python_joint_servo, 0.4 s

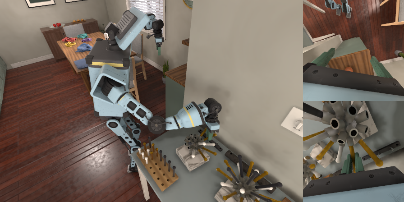R joints 63 37 -30 69 34 -109 2, 549 -461 976, 0 -23 -97, -6 97 -23, 11. L joints -12 128 40 120 126 -83 48, 342 291 1216, 0 0 -100, 0 100 0, 110. Torso joints 507. Base. Camera 214 -1002 1742, 2 77 -64, 100 -8 -6
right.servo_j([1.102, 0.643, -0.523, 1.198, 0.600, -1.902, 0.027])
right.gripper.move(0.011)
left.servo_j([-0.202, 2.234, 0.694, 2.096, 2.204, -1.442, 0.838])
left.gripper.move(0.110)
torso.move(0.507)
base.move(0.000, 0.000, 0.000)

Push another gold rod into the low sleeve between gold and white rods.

right.servo_j([1.101, 0.643, -0.528, 1.192, 0.602, -1.914, 0.024])
right.gripper.move(0.024)
left.servo_j([-0.201, 2.233, 0.694, 2.095, 2.204, -1.443, 0.837])
base.move(0.000, 0.000, -0.001)
